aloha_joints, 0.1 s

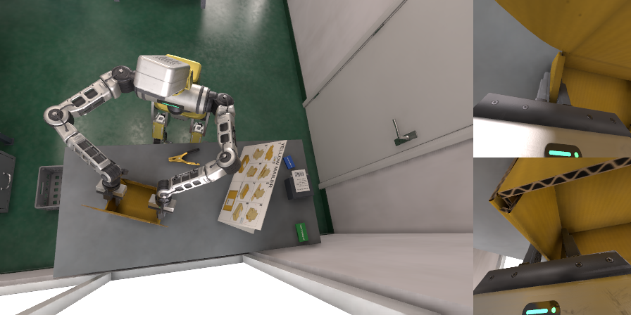R joints 94 37 -101 98 -115 72 -110, 551 -160 34, 46 -6 -88, 6 100 -3, 37. L joints 107 17 -121 88 78 -54 74, 569 64 27, 48 -3 -88, -6 -100 0, 9. Torso joints 356. Base. Camera 630 197 1268, -32 12 -94, -18 96 19
[1.862, 0.304, -2.115, 1.532, 1.368, -0.941, 1.293, 0.09, 1.636, 0.648, -1.760, 1.713, -2.009, 1.253, -1.923, 0.33, 0.356, 0.000, 0.000, 0.000]

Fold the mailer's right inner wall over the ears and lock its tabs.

[1.844, 0.300, -2.122, 1.518, 1.367, -0.930, 1.282, 0.07, 1.639, 0.664, -1.753, 1.724, -2.000, 1.236, -1.912, 0.33, 0.355, 0.000, 0.000, 0.000]
